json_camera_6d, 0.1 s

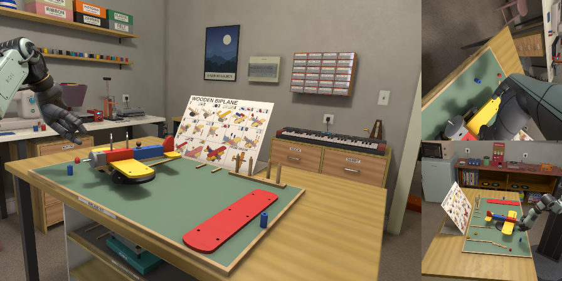R -403 -16 816, 72 66 20, -54 35 77, 46, tips 20 13 146, 20 104 150, 8 52 90, -13 48 80. Base. Camera 332, 5 -97 -22
{"arm": {"position": [-0.403, -0.016, 0.816], "rotation": [-0.439, 0.665, -0.605, -0.536, 0.347, 0.770], "gripper": 0.046, "thumb": [0.020, 0.013, 0.146], "index": [0.020, 0.104, 0.150], "middle": [0.008, 0.052, 0.090], "ring": [-0.013, 0.048, 0.080]}, "base": [0.000, 0.000, 0.000]}

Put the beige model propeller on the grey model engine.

{"arm": {"position": [-0.409, -0.034, 0.850], "rotation": [-0.586, 0.615, -0.528, -0.516, 0.219, 0.828], "gripper": 0.033, "thumb": [0.022, 0.021, 0.131], "index": [0.021, 0.093, 0.137], "middle": [0.008, 0.052, 0.090], "ring": [-0.013, 0.048, 0.080]}, "base": [0.000, 0.000, 0.000]}
